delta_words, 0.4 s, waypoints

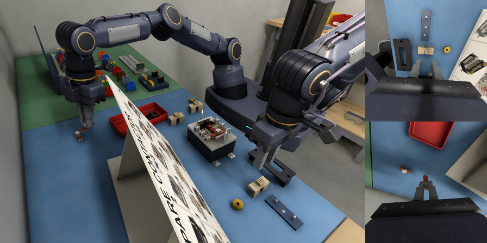R -254 379 473, -7 99 -14, 89 0 -45, 11. L 212 371 340, 0 100 0, -84 0 -55, 27. Camera 479, 3 61 79, 100 -5 0

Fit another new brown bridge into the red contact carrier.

R right 22 up 60 away 21 tipaway 0 close 2 L right 0 tipaway 0
